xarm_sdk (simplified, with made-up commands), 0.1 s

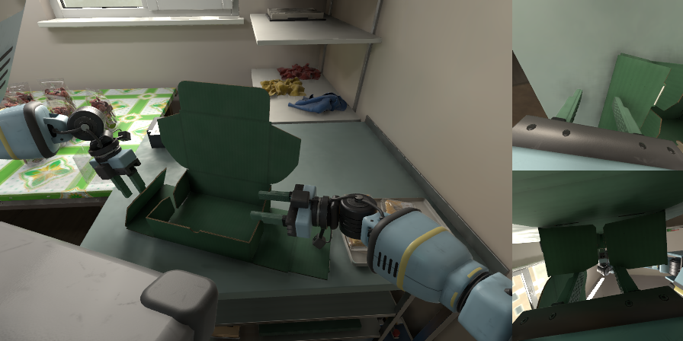R 517 -105 82, 1 99 -15, -99 -1 -10, 51. L 507 246 37, 0 -29 -96, -1 -96 29, 55. Base. Camera 115 -225 503, 76 24 -61, 30 -95 -1
right.set_servo_cartesian([517.0, -104.6, 82.3, -146.6, 79.3, -56.7])
right.set_gripper_position(398)
left.set_servo_cartesian([506.8, 246.1, 37.2, 162.9, -0.2, -0.4])
left.set_gripper_position(425)
base.move(0.0, 0.0, 0.0)

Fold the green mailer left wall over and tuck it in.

right.set_servo_cartesian([517.1, -105.8, 64.5, -155.1, 78.5, -65.2])
right.set_gripper_position(427)
left.set_servo_cartesian([508.5, 228.6, 56.6, 154.8, -0.3, -0.8])
left.set_gripper_position(429)
base.move(0.0, 0.1, 0.0)
